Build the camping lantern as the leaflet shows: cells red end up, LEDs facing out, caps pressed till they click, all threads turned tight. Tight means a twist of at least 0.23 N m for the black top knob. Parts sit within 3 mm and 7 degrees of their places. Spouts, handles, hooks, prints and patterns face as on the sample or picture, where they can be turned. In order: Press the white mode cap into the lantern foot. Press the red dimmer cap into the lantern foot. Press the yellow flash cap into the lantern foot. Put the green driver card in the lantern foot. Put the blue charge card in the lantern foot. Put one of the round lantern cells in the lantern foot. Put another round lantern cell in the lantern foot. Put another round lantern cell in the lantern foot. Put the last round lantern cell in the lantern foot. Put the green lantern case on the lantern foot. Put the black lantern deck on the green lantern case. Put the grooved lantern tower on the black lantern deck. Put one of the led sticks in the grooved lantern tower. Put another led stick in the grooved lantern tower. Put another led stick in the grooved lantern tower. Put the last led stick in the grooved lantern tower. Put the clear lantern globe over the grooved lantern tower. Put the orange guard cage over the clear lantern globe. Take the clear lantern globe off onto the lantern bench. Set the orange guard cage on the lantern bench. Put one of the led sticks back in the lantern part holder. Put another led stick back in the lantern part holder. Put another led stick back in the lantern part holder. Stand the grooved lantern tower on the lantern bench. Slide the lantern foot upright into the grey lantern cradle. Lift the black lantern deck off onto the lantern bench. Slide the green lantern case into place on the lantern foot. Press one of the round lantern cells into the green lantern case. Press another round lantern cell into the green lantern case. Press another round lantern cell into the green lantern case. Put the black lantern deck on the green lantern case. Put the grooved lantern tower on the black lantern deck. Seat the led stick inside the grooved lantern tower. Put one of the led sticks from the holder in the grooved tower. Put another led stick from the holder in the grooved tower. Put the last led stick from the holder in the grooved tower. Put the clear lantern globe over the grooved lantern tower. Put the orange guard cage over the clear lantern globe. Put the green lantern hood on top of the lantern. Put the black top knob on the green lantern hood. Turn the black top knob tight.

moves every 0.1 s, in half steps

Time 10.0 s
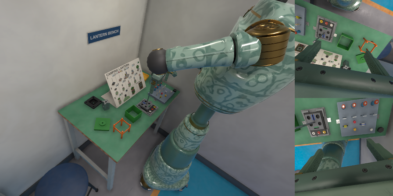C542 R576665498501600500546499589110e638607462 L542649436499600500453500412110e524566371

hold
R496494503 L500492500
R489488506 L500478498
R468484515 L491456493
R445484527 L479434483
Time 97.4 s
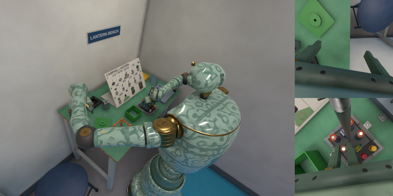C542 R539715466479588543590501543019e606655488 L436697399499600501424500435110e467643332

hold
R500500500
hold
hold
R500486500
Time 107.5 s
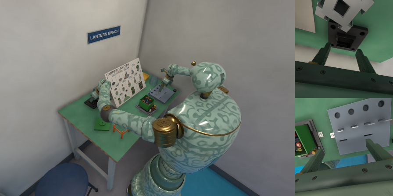C542 R575700507490599507556500583106e652646494 L438718459459588523450500414064e480657377

R556490588492500487500 L500518502
R560492588494500489500 L500508498
R560492586496500490500
R557492582497500492500 L500498498500498500500
R550494575
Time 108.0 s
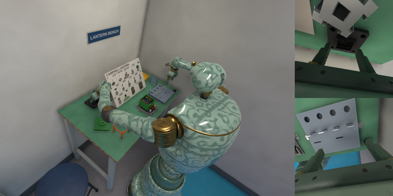C542 R591698530499600500556500583106e655643494 L438720459459588524450500413064e481658378

R537496555500500498500
R523498533
R510498515
hold
hold
hold
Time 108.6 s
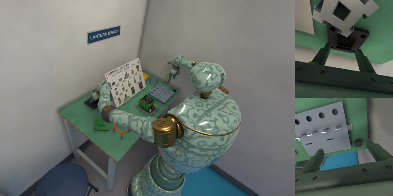C542 R596698537500600500556500583106e655642494 L438720459459588523450500413064e481658378

L500510498
L500522498
L502526498
L502522498
L500512498
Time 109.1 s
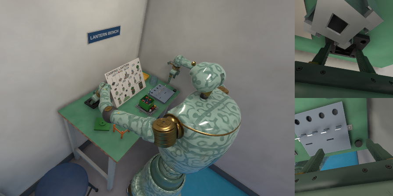C542 R596698537500600500556500583106e655642494 L438725459459588523450500413064e483660379

hold
hold
L502498498500500500480
hold
hold
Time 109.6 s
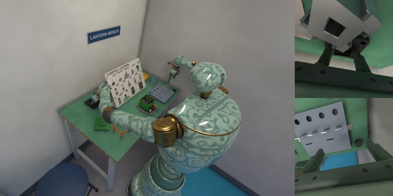C542 R596698537500600500556500583106e655642494 L438725459459588523450500413049e483660379

L500500500
hold
L500500500500500500494
hold
hold
L500486500
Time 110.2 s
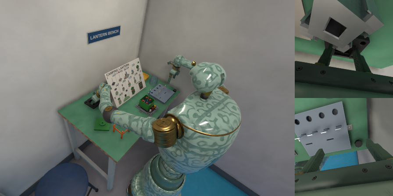C542 R596698537500600500556500583106e655642494 L438725459459588523450500413049e483660379

L502470498
L503444495500502500500
L509420493500504500500e469466472
L516406485500508500500e464460461
L527404478500512500500e467462455
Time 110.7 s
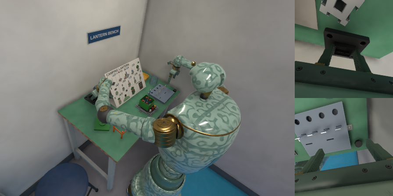C542 R596698537500600500556500583106e655643494 L440709457459588525447500415049e476654373

L536406468500514500500e470464448
L545410461500518500500e471466446
L554418457498524498500e473468443
L562426456498526498500
L570434457498530498500
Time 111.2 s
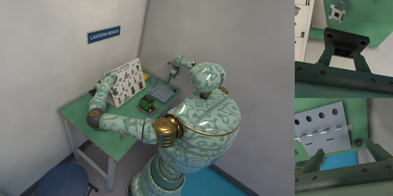C542 R596698537500600500556500583106e655643494 L452686447464588532433500426049e469645357

L576438456498532498500
L584444457500536500500
L591452462500540500500
L597458471498544498500
L602464478498546498500
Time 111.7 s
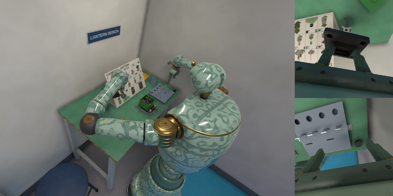C542 R596698536500600500556500583106e655643494 L473673437475587541414499450049e466639346

L606470490498548498500
L609476501500550498500
L610480515500550500500
L608486528500550500500
L605492540500550498500
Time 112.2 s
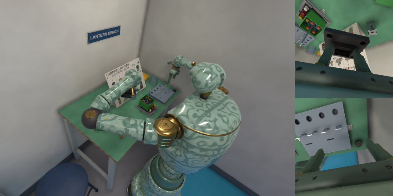C542 R596698536500600500556500583106e655643494 L501666438495588547400498492049e467637354

L599496551500548498500
L592500559500544500500
L587504565502542500500
L580506571502540500500
L574510574502536500500e549526583
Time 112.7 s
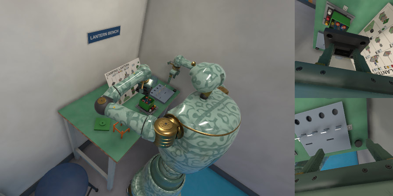C542 R596698537500600501556500583106e655643494 L529667455517588544408499538049e476640377

L563512569502532500500e552526575
L552514563502526500500
L535516543502516500500
L518518524500508500500
L505516509500504500500
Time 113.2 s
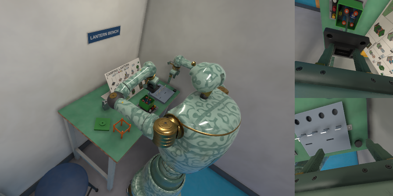C542 R596698537500600500556500583106e655643494 L541671469525589539417499556049e486645391

L500512502
hold
hold
hold
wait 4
L500504498502500498500
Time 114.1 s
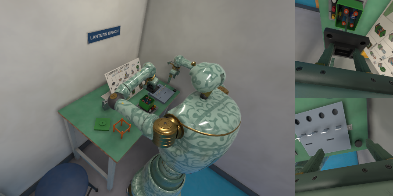C542 R596698537500600500556500583106e655643494 L541673469525589539418499557049e487646391

L500512498
L500526498500498498500
L502538500
L500552500
L500564498
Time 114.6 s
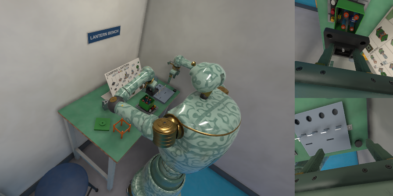C542 R596698537500600500556500583106e655643494 L541680469526588539417500556049e487652390

L500568498
L500568498
L500566498
L500560498
L500542498
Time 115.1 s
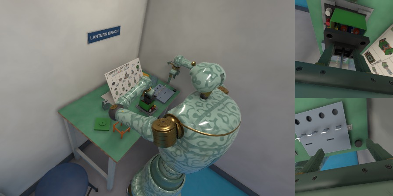C542 R596698537500600500556500583106e655643494 L541700469526588539417500556049e490664386

L500524498
L500510500
hold
hold
hold
L500504498
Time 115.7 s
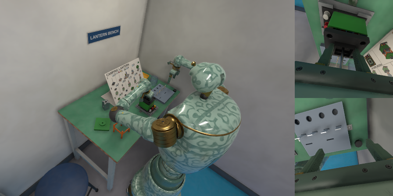C542 R596698537500600500556500583106e655643494 L541703469526588539417500556049e490666385

L500510500500502502500
L500514500
L502512500
L502506498
hold
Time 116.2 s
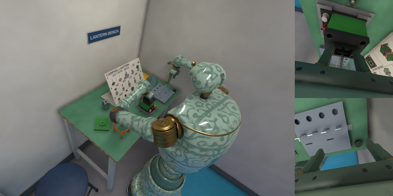C542 R596698537500600500556500583106e655642494 L541706469526588539418499557049e491667385

hold
L500502500500500500512
hold
hold
hold
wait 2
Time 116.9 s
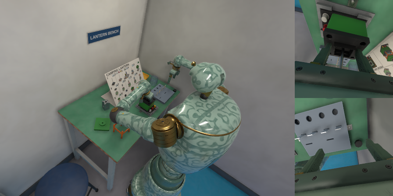C542 R596698537500600500556500583106e655643494 L541706469526588539418499557061e491667385

L500486498e500500500
L498474498
L491468497
L479468493500502502496
L453476485496506503500
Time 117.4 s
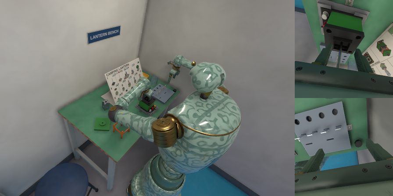C542 R596698537500600500556500583106e655643494 L537699468526589539418498558057e489664385

L426484477494508503500
L407490472492510503500
L398494467493512505500
L398496467493512505500
L400498467493510505500
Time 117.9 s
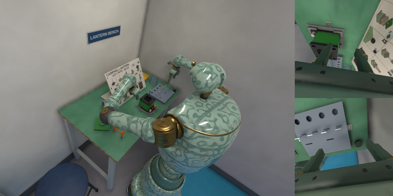C542 R596698537500600500556500583106e655643494 L511698460526592530425499566057e480659375

L399500465493510507500
L397502465493512507500
L399506463493512507500
L399510463495510507500
L399512465495510507500
